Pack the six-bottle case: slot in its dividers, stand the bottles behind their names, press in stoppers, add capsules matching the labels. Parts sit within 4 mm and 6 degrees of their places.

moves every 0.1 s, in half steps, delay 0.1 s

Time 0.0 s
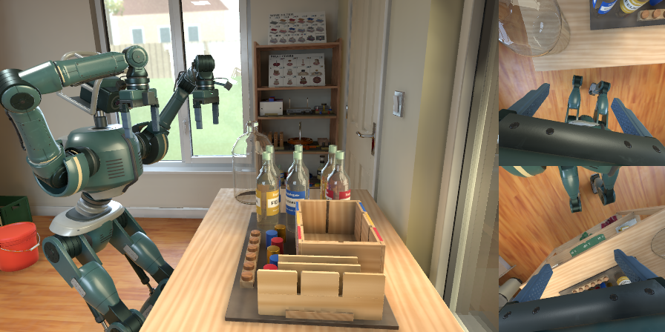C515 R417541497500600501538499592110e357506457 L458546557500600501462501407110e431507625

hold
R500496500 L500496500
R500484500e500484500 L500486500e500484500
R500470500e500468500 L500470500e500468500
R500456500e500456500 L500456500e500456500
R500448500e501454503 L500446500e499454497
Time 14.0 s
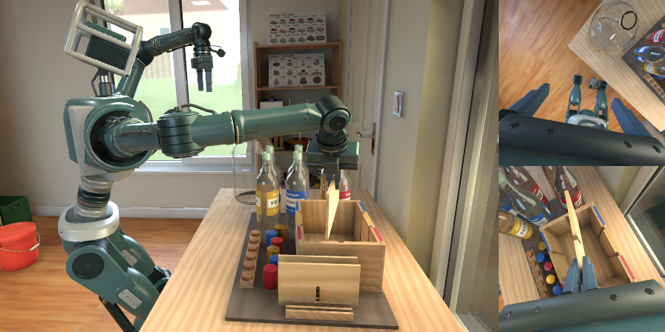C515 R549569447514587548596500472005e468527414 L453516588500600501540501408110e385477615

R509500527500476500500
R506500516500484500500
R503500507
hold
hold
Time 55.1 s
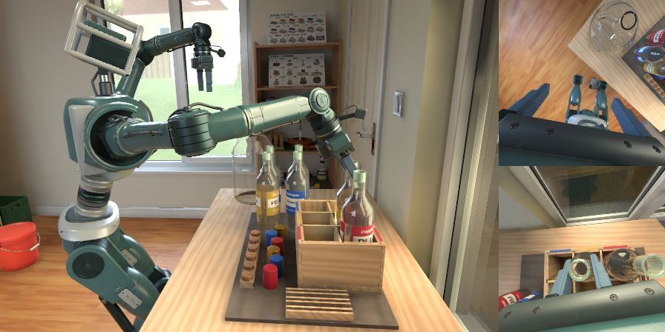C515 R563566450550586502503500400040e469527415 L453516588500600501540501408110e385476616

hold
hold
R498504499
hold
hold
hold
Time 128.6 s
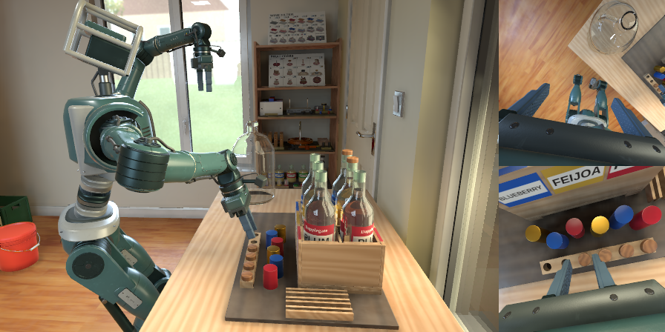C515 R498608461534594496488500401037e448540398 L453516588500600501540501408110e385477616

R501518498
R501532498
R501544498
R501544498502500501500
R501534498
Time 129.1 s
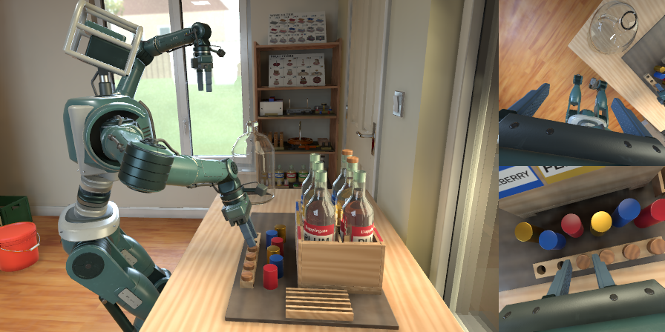C515 R499617461534594496488500401037e450540399 L453516588500600501540501408110e385477615

R498522499
hold
hold
hold
R502500501500500500463
hold
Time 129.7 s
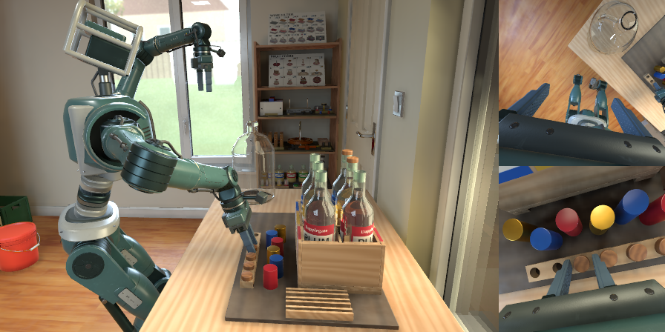C515 R498620461534594496488500401036e451541399 L453516588500600501540501408110e385477615

hold
hold
hold
hold
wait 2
R500486500
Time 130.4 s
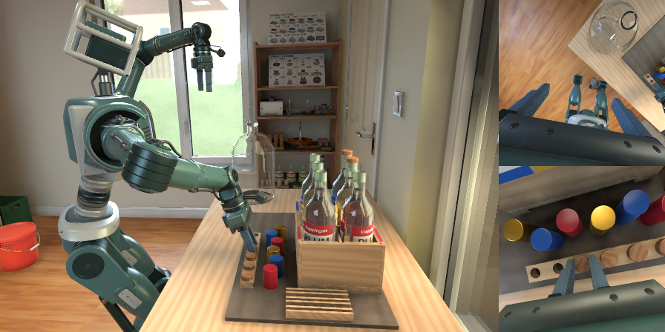C515 R499620461534594496488500401025e451541399 L453516588500600501540501408110e385477615

R501470498
R505442496
R512420493
R526406486498498499500
R539402477
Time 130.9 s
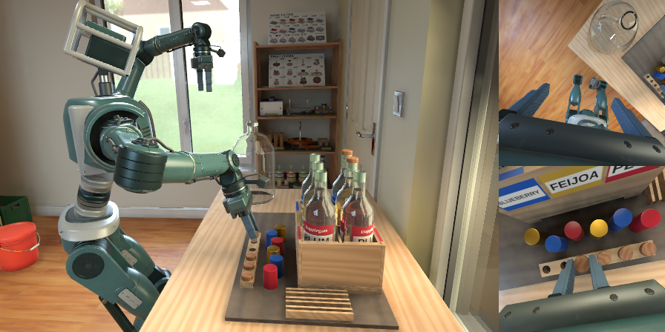C515 R501603459534594496489500401025e447540397 L453516588500600501540501408110e385477615

R546402473
R550402471
R552404472
R552402472
R550402471498502499500
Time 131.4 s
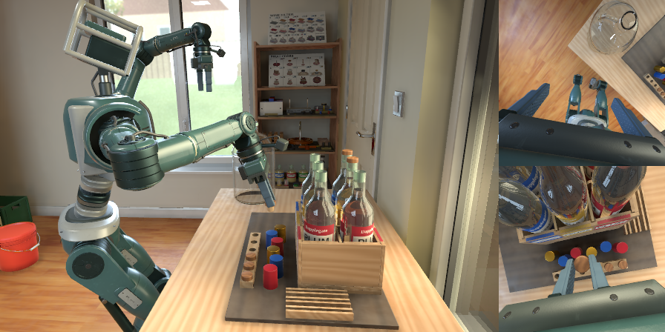C515 R514578452534594497489501401025e447538397 L453516588500600501540501408110e385477615

R550402471
R550404471498500499500e529470519 Le499500502
R552404472
R561406465
R568418461
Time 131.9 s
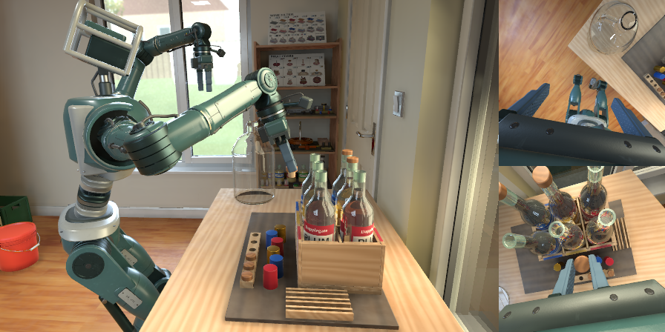C515 R527553444534594497489501401025e455530402 L453516588500600501540501408110e385477616

R582442455
R590462449
R591486447
R584502452498502496500
R564508463
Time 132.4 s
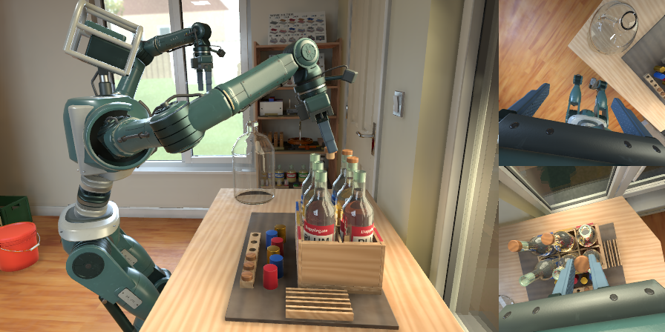C515 R548544432533594497489501401025e465523411 L453516588500600501540501408110e385477616

R541508477
R519504489
hold
hold
hold
hold
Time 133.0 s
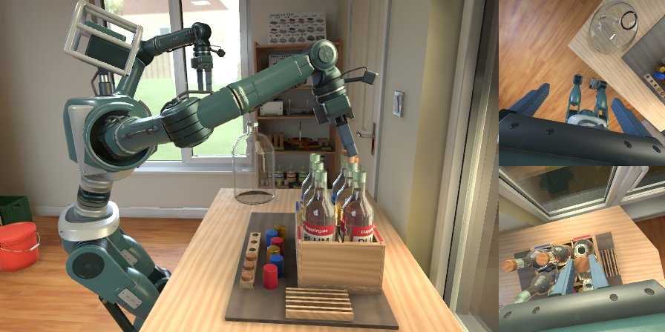C515 R553545429534594496488500401025e467522414 L453516588500600501540501408110e385477616

R510504499
R520508499
R527512499
R527516499
R519520500
R507522500
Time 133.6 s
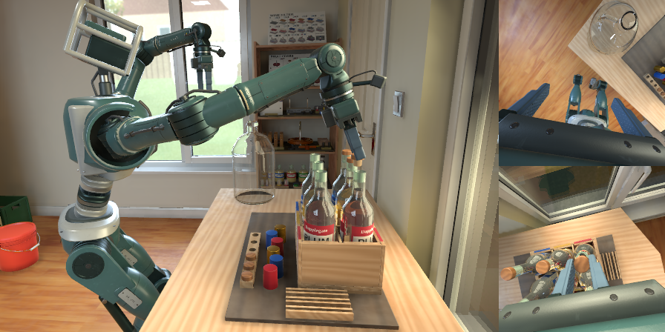C515 R559548428534594496488500401025e471522418 L453516588500600501540501408110e385477616

R502522501
R500524500
R500522500
R500520500500500500511
R500512500
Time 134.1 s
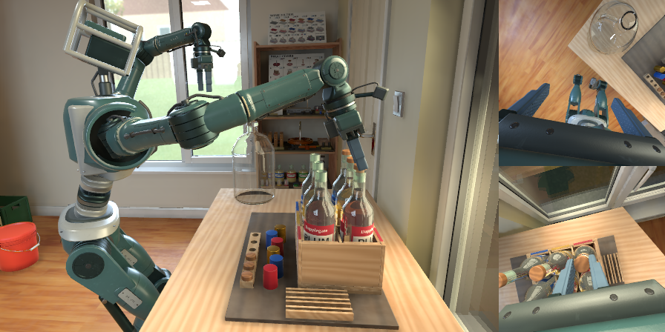C515 R559554428534594496488500401025e470525416 L453516588500600501540501408110e385477616

R500508500
R500502500
R500498500
R500484500
R500472500
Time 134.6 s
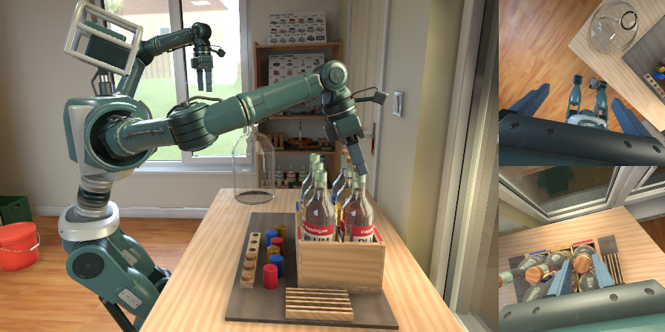C515 R559555428534594496488500401036e470525416 L453516588500600501540501408110e385477616

R503472499
R507482500500500500464e507484512
R507496500
R503504499
R499508497
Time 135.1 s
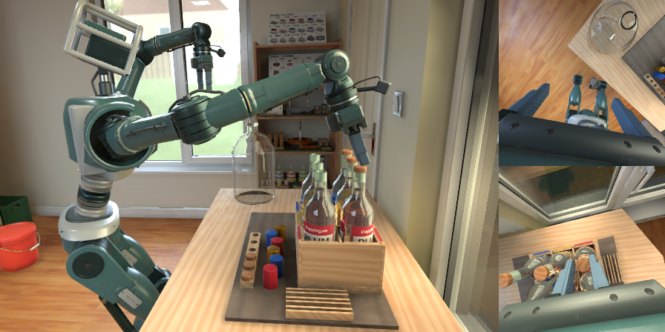C515 R560550428534594496489500401018e471522418 L453516588500600501540501408110e385476616

R500508500
R500508500
R500510500
R501518498
R503530499
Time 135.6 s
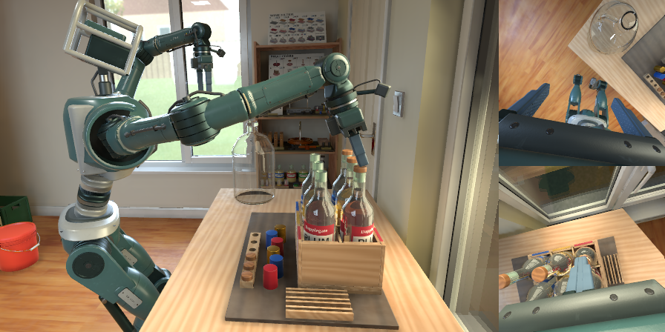C515 R560552428535594496489500401000e471523417 L453516588500600501540501408110e385476616

R504542498
R506552499
R507554497
R505550496
R503528495
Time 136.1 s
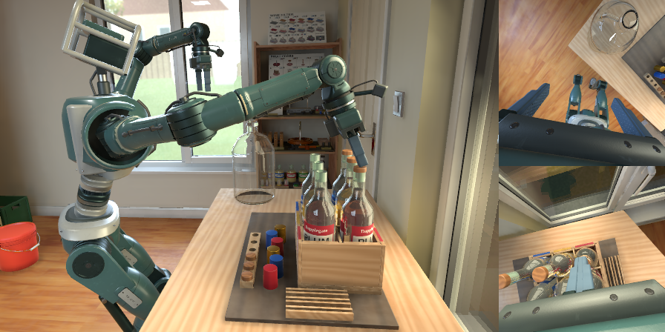C515 R560552429538593496489500401000e470524417 L452516588500600501540500408110e385476616

R500506496499500509532
R497498498
R492494502501500503537
R492494502
hold
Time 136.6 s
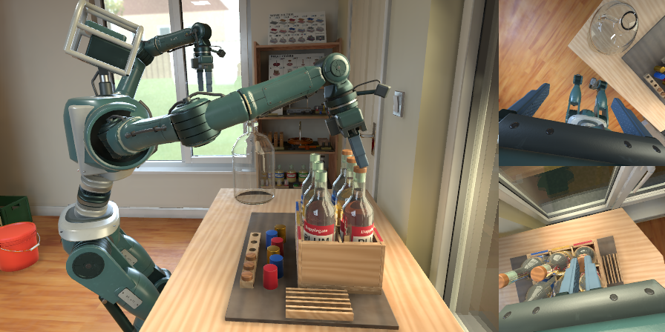C515 R559551428534594496489500401020e471523417 L453516588500600501540501408110e385477616

hold
hold
hold
R500502500
R500512500
R500520500
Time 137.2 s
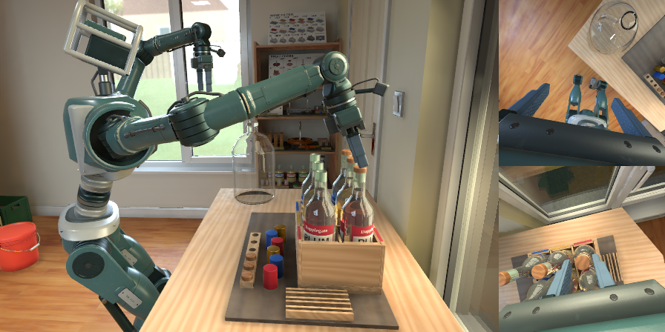C515 R559551428534594496489500401037e470523417 L453516588500600501540501408110e385476616

R500518500
R500512500
hold
hold
hold
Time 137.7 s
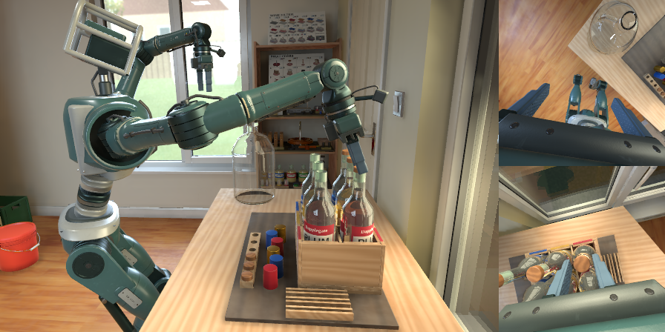C515 R559555428534594496489500401037e470524416 L453516588500600501540501408110e385476616

R500500500500500500463
hold
hold
hold
hold
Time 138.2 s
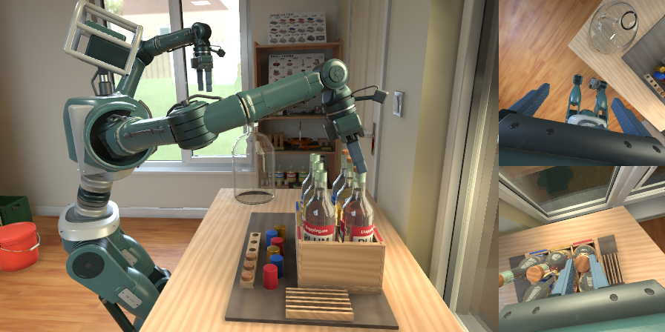C515 R559555428534594496489500401025e470524416 L453516588500600501540501408110e385477616

hold
hold
hold
R500496500
R497492501
R497490501
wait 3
R499496502
R499500502501500498511
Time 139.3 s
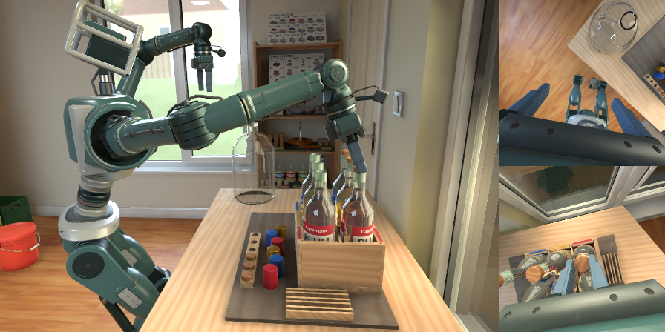C515 R559555428534594496489500401025e470524416 L453516588500600501540501408110e385477616

hold
hold
hold
R498500499
R498484499
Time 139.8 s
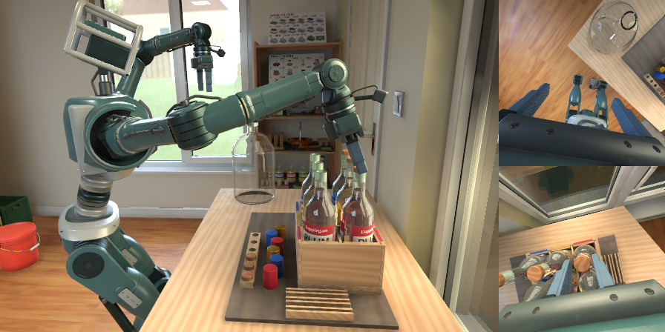C515 R559554428534594496489500401036e470524416 L453516588500600501540501408110e385476616

R494464501
R472456510
R442458520
R416476527
R400494533
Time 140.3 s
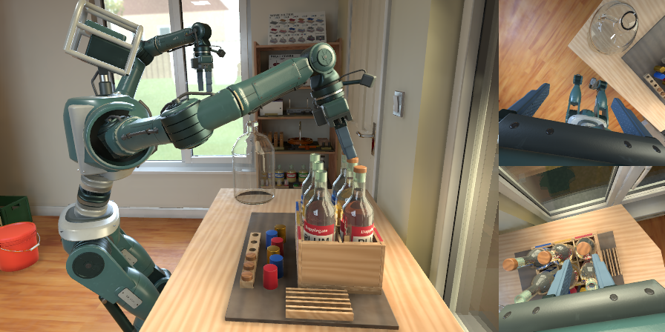C515 R548545432535594496489500401036e465524411 L453516588500600501540501408110e385477616

R393512536
R392522537
R396536535501500503500
R402550534
R412568529
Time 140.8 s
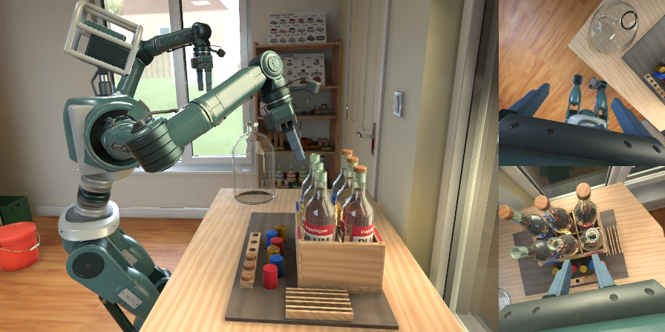C515 R522552441535594496488500401036e452533400 L453516588500600501540501408110e385477616

R423582526
R435596522
R448602518e454532482
R457608515e459528486
R464608515503498502500e463524488
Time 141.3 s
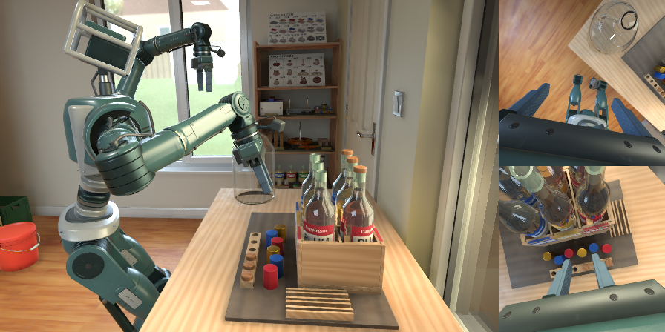C515 R507576446535594495488499401036e440541394 L453516588500600501540501408110e385477616

R467608514e471516493
R466606512502500501500e475508491
R469600511e484502495
R472590510e494502498
R480566509e500502500
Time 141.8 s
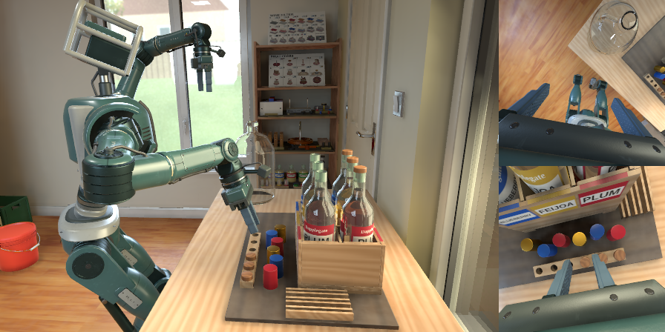C515 R499603449534594496489500401036e435543392 L453516588500600501540501408110e385477616

R485542505
R494520501
hold
hold
hold
R501510498
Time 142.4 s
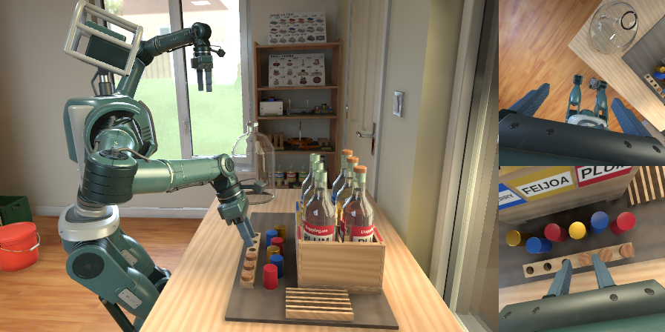C515 R497608450534594496489500401036e435543392 L453516588500600501540501408110e385477616

R499524497
R499540497
R501546498502500501500
R501540498
R500528500
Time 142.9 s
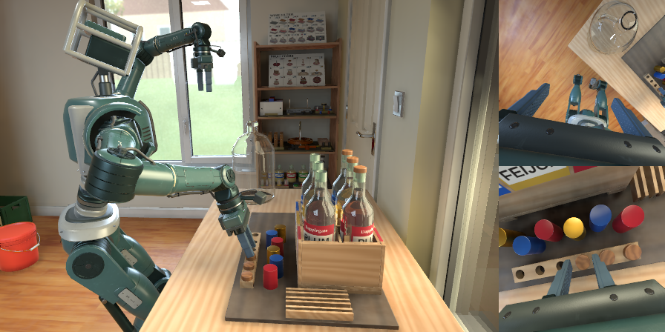C515 R497617449534594496489500401036e438542393 L453516588500600501540501408110e385477616

R500516500
hold
R500500500
R500500500500500500464
hold
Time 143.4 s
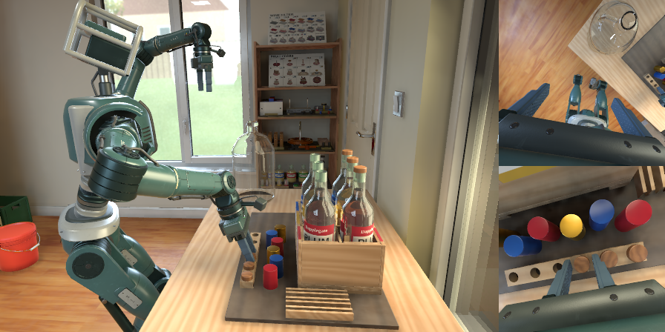C515 R497620449534594496489500401032e438542393 L453516588500600501540501408110e385477616

hold
hold
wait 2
R500488500
R500472500
R503446502
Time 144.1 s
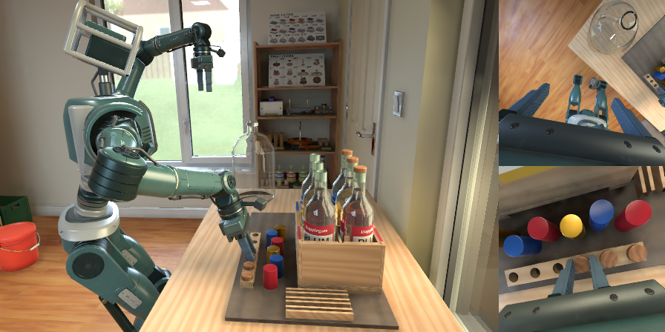C515 R497618449534594496489500401026e437542393 L453516588500600501540501408110e385477616

R509424504
R523412512
R536408521498500499500
R545406527
R546408528
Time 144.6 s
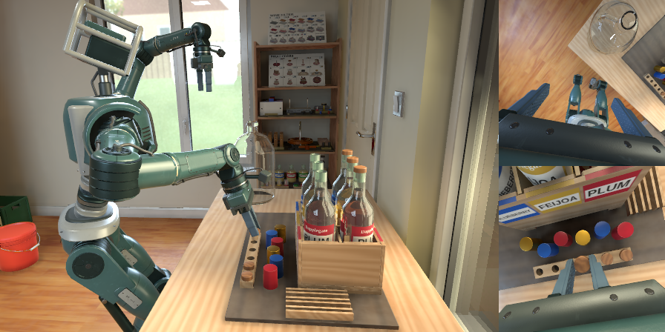C515 R503597452534594496489500401026e441541394 L453516588500600501540501408110e385477616

R547408526
R549408527
R548408529
R548408529498500499500
R548408529
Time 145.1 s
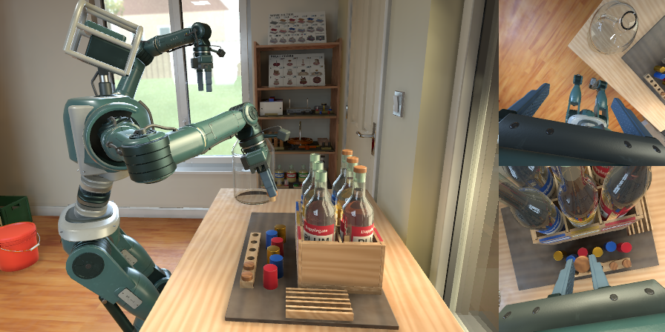C515 R515573460534594497489501401026e456533402 L453516588500600501540501408110e385477616

R548410529e548452543
R549408527
R551412528
R556432534
R561454538498500499500
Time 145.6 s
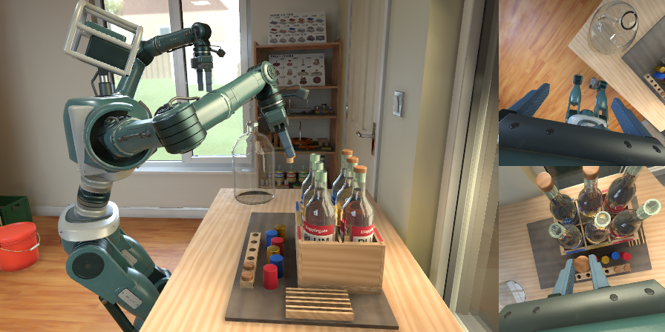C515 R528550468534594497489501401026e468521415 L453516588500600501540501408110e385477616

R550478530
R533492519
R516500508
hold
hold
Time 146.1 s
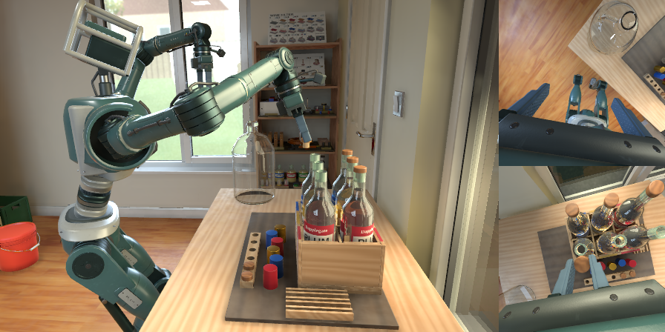C515 R537545473534594496489500401026e473518422 L453516588500600501540501408110e385477616

hold
hold
R510502499
R520504499
R527508499
R528512497
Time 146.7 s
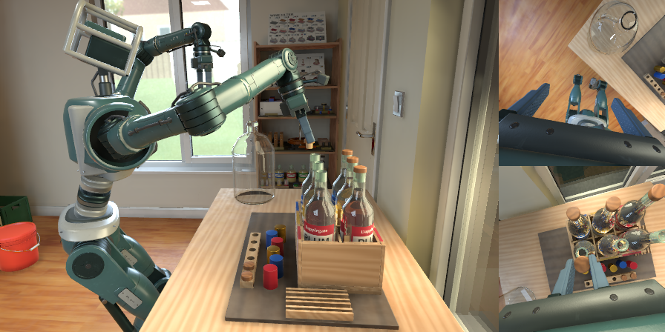C515 R540546473534594496489500401026e474518423 L453516588500600501540501408110e385477616

R520518499
R508522498
R500524500
R500522500
R500522500
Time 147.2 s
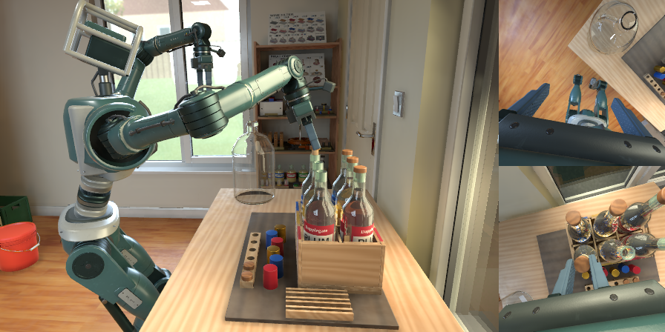C515 R543552473534594496489500401026e474520423 L453516588500600501540501408110e385477616

R500520500500500500511
R500514500
hold
hold
R500498500
R500484500
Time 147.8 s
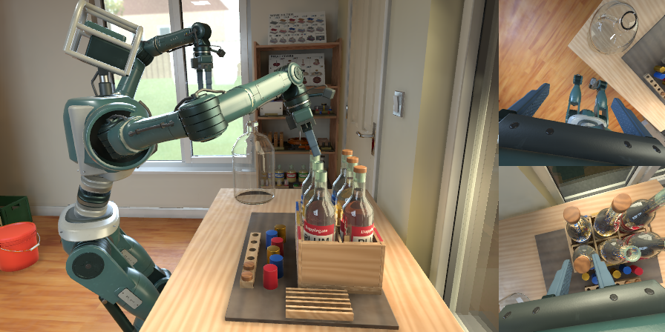C515 R543555473534594496489500401037e474521422 L453516588500600501540501408110e385477616

R500472500
R504472500
R507484500500500500463
R507496500
R503504499e498494499
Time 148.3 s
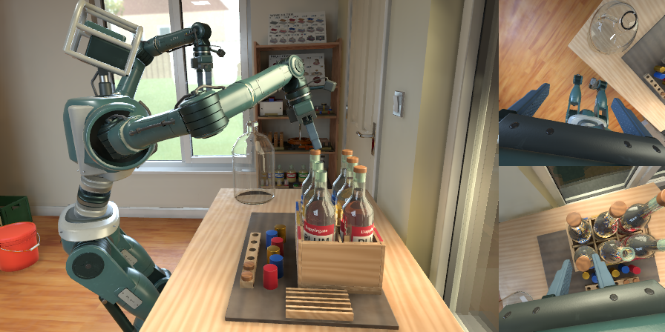C515 R544550473534594496489500401030e475520424 L453516588500600501540501408110e385477616

R500508500
R498508499
R500508500
R501508498
R503518499
